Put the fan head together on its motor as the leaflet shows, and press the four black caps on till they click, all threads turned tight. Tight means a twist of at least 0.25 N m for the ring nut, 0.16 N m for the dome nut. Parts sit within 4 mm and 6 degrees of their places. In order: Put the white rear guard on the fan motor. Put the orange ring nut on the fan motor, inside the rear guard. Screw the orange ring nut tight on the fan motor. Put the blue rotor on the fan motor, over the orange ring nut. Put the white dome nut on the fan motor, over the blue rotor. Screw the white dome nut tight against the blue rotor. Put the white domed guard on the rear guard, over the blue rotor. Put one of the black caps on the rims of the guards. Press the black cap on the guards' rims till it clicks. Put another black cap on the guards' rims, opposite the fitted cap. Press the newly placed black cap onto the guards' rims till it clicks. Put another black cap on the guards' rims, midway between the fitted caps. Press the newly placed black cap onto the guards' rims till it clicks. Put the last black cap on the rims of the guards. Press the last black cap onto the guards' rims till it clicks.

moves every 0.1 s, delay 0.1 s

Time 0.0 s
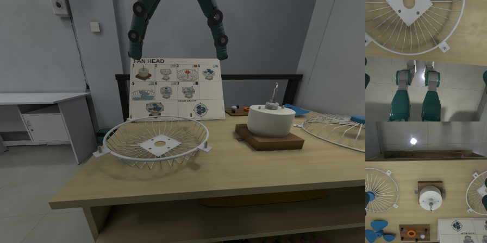C520 R571435285500600500401500489126t500425646i512574647m488574647e614412234 L497489311500600501599500512126t500575645i512426647m488426647e425438291

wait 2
R503501501500501501500
R507501503501502502500
R511502506501504503500
R514504508501506505500e510511500
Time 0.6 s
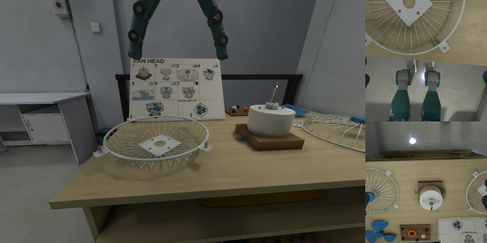C520 R572436286499600501400499490126t500425646i512574647m488574647e615413235 L497489311500600501599500512126t500575645i512426647m488426647e425438291

R517507510501507506500e513514500
R520509513502507507500e515518502
R521511516501508508500e516521506
R520515518500509508500e516524509
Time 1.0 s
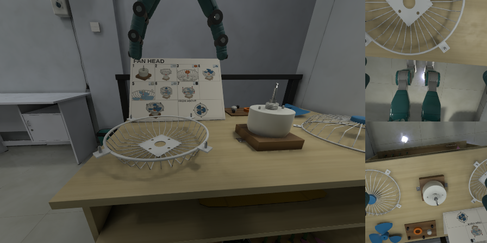C520 R580438290490599504400490500126t500425646i512574647m488574647e621419235 L497489311500600501599500512126t500575645i512426647m488426647e425438291

R518518521499508508500
R515522524499508508500e514527517
R512525527498507507500e512528521
R506527529497506506500e508527525
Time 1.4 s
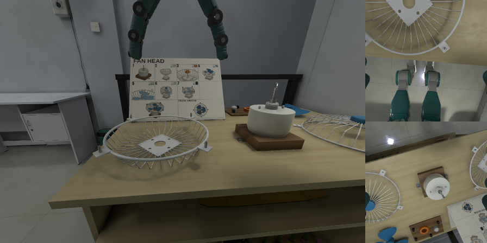C520 R587446299478597505403477512126t500425646i512574647m488574647e628430241 L497489311500600501599500512126t500575645i512426647m488426647e425437291

R499528530496505505500e504525529
R492528531496504503500e500524533
R487528532496502501500e496520534
R480525532496501499500e491514535
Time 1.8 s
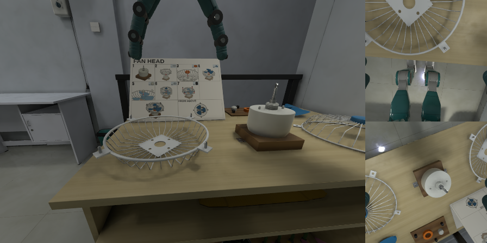C520 R588458312470595501407471521126t500425646i512574647m488574647e630442253 L497489311500600501599500512126t500575645i512426647m488426647e425438291

R476523530497500497500e487509536
R473520528498499496500e484505535
R471517526498499494500e481501533
R471514523499499492500e479496530
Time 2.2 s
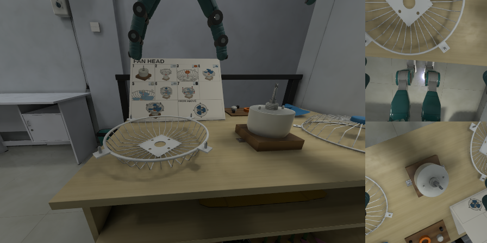C520 R578468325473596496406475523126t500425646i512574647m488574647e624446269 L497490311500600501599500512126t500575645i512426647m488426647e425438291

R472510520501499491500e478493527
R474506517502499492500e479492523
R477504515502499492500e479490520
R480502513502499492500e480487516
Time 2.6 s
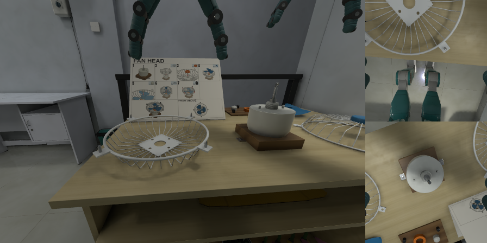C520 R566472334485599495403486522126t500425646i512574647m488574647e615443281 L497489311500600501599500512126t500575645i512426647m488426647e425437291

R484501511503499492500e483489512
R487500508503500493500e486490509
R490500506502500495500e489493507
R493499504502500497500e493495504
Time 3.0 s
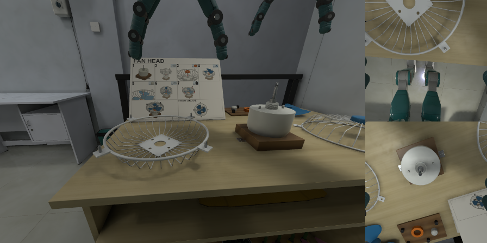C520 R559473339497600498402497520126t500425646i512574647m488574647e607439287 L497489311500600501599500512126t500575645i512426647m488426647e425438291

R497500502
hold
hold
hold
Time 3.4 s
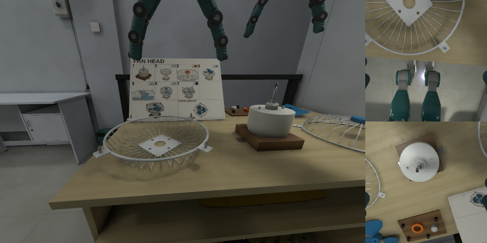C520 R557473340500600500402500520126t500425646i512574647m488574647e605438288 L497490311500600501599500512126t500575645i512426647m488426647e425438291

R495506500500498500500t500506500i500494500m500494500 L494504502t500494500i500506500m500506500
R489514499500497500500t500512500i500488500m500488500 L487510505t500488500i500512500m500512500
R479526499500495500500t500511500i500489500m500489500 L476518510t500488500i500512500m500512500
R471536499500493500500t500510499i500490499m500490499 L467525514500501500500t500490500i500511500m500511500
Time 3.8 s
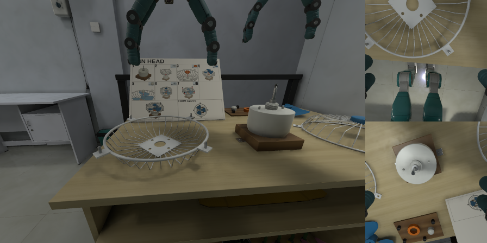C520 R554477340500600500402500517114t500434646i512565647m488565647e605439289 L493492312500600501599500512114t500567646i512435647m488435647e422439290

R466542499500491500500t500507500i500489500m500489500 L461529516t500493500i500511500m500511500
R465544499500491500500t500506500i500489500m500489500 L459530516500501500500t500495500i500511500m500511500
R465544498500491500500t500505500i500488500m500488500 L459530516500501500500t500495500i500511500m500511500
R465544498500491500500t500506500i500489500m500489500 L459530516500501500500t500494500i500511500m500511500
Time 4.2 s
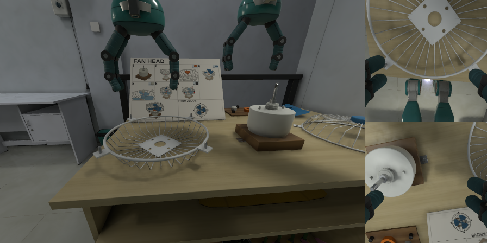C520 R540495340500600500400500505093t500443646i512552647m488552647e600445295 L476505319500600501599500510092t500558646i512448647m488448647e410446289

R464544499500491500500t500507500i500489500m500489500e478516516 L459530516500501500500t500492500i500511500m500511500
R464544499500491500500t500508500i500488500m500488500e477516515 L459530516500501500500t500492500i500511500m500511500
R465542498500491501500t500509500i500488500m500488500 L460530516500501500500t500491500i500512500m500512500
R469539498500492501500t500509500i500488500m500488500 L463528515500501501500t500491500i500512500m500512500
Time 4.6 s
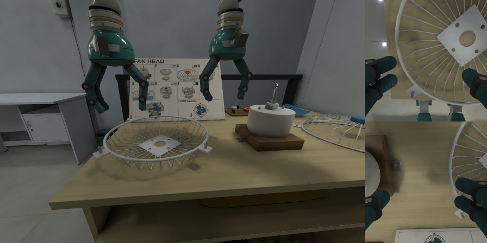C520 R524514339501600500400501491071t500451646i512539647m488539647e590452302 L459518326501600500600499509071t500549646i512461647m488460647e398454284

R476529499501494500500t500509500i500488500m500488500 L472520511t500491500i500512500m500512500
R485519500501496500500t500509500i500489500m500489500 L483513507500501500500t500491500i500511500m500511500
R493509500t500511500i500494500m500494500 L493506503t500489500i500506500m500506500
Rt500512500i500496500m500496500 L498501501t500488500i500504500m500504500e499498499
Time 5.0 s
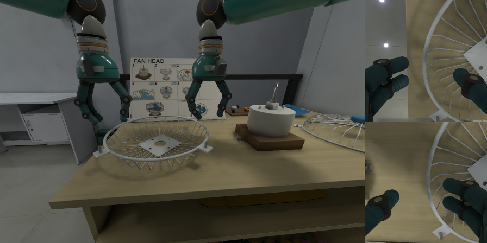C520 R515525339501600500401501483047t500462646i512525647m488525647e582459306 L448526331500600500600500507047t500538646i512474647m488474647e393459281

Rt500512500 Lt500487500e501495500
Rt500504499i500496499m500496499 Lt500493498i500507498m500507498
Rt500511496i500490497m500490497 Lt500496500i500501500m500501500
Rt500503500i500501500m500501500 L500501500t500498500
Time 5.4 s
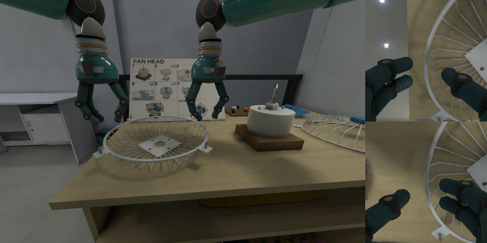C520 R515526339500600501401500483032t500473645i512522646m488522646e581459307 L448526331500600500600500507030t500526645i512479646m488479646e393458281

R500503500i500503501m500503501 L500504499
R500508500 L500508499i500499500m500499500
R500515500499500500500 L500514499
R500519501 L500519499
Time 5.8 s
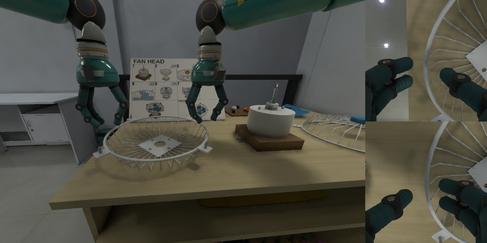C520 R515528339500600500401500483030t500476646i512523647m488523647e581460307 L448528330500600500600500507029t500524646i512477647m488477647e393459281

R500519501 L500520499
R499516500 L500517499
R499512500 L500513500
R500508500 L500508500
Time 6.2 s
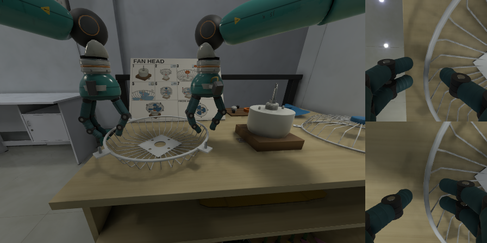C520 R515536339500600500401500483030t500476646i512523647m488523647e580464307 L448536330500600500600500507029t500524646i512477647m488477647e393463282

L500503500
L500501500
Rt500505500i500495500m500495500 Lt500495500i500504500m500504500
R500500500t500506500 Lt500494500i500505500m500505500
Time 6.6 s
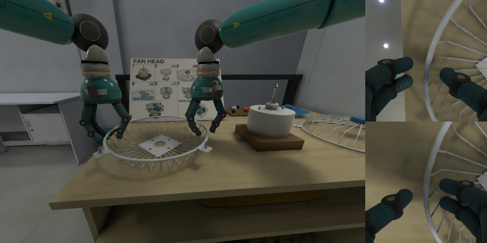C520 R515537339500600500401500483030t500476646i512523647m488523647e580466307 L448538330500600500600500507029t500524646i512477647m488477647e393464282

Rt500506500i500494500m500494500 Lt500494500i500505500m500505500
Rt500506500i500494500m500494500 Lt500494500i500505500m500505500
Rt500506500i500494500m500494500 Lt500494500i500505500m500505500
Rt500506500i500494500m500494500 Lt500494500i500505500m500505500
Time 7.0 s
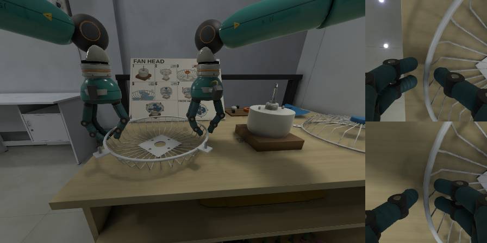C520 R515537339500600500401500483016t500483646i512516647m488516647e580466307 L448538330500600500600500507016t500517646i512483647m488483647e393464282

Rt500506500i500494500m500494500 Lt500494500i500505500m500505500
Rt500506500i500494500m500494500 Lt500494500i500505500m500505500
Rt500506500i500494500m500494500 Lt500494500i500505500m500505500
Rt500505500i500494500m500494500 Lt500495500i500505500m500505500
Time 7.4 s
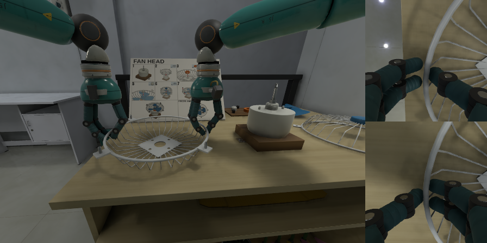C520 R515537339500600500401500483002t500491646i512509647m488509647e580466307 L448538330500600500600500507003t500509646i512489647m488489647e393464282

Rt500504498i500496498m500496498 Li500505500m500505500
Rt500508496i500494497m500494497 Li500501500m500501500
Rt500513494i500490496m500490496 Lt500495498i500503499m500503499
Rt500512494i500490496m500490496 Lt500491495i500506497m500506497
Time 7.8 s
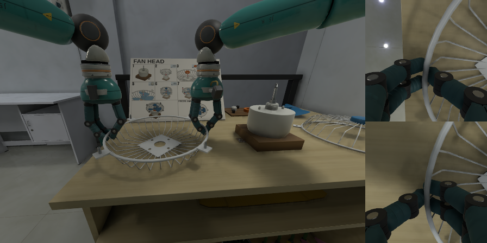C520 R515537339500600500401500483000t500495644i512505646m488505646e580466307 L448538330500600500600500507000t500506646i512493647m488493647e393464282

Lt500487493i500509496m500509496
R500499500 L500499500
R500494500 L500494500
R501487501 L501487499500499500500
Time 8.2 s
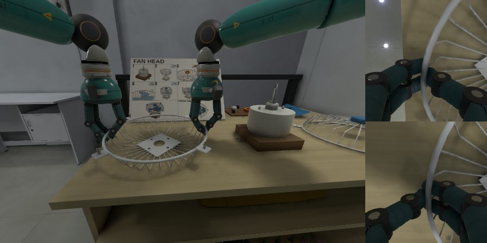C520 R515537339500600500401500483000t500497644i512504646m488503646e580465307 L448537330500600500600500507000t500503644i512495646m488495646e393464282

R506477505500497500500 L508477497500496500500
R514469509500493500500 L516469494500493500500
R523464513500490500500 L528464491500491500500
R531464516500489500500 L538463490500489500500
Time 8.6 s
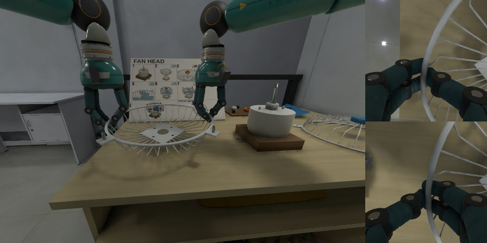C520 R519526342500600500403500476000t500497644i512504646m488503646e582461306 L453527328500600500599500515000t500502644i512495646m488495646e394460282

R536465518500488500500 L544464491500488500500
R536466518499488500500 L546466491500488500500e531481514
R536467518499488500500 L548467491500488500500e535478513
R537469517500487500500 L549469491500487500500
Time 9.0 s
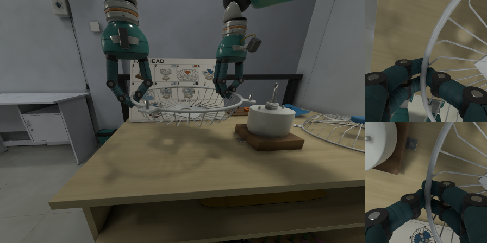C520 R534511349500600499409500460000t500497644i512503646m488503646e590454302 L471511324500600500595500532000t500502644i512495646m488495646e404452287

R537470517501487500500 L551470492500487500500
R537472516500488500500 L552472491500488500500
R538472517500488499500 L554472492500488500500
R538474516500488499500 L554474493500488500500
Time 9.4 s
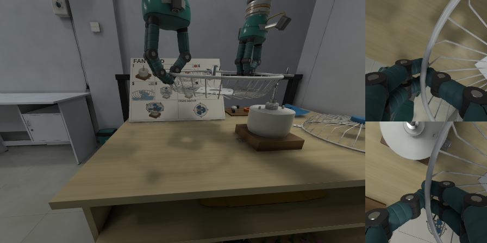C520 R550498357500600500418499443000t500497644i512503646m488503646e595450299 L494499320499600500587500549000t500502644i512495646m488495646e422444292

R538476516500488500500 L556475493500488499500
R538478515500487500500 L557477493500488499500
R540481515500487499500 L559481494500488499500
R539486515500488499500 L559486494500488500500
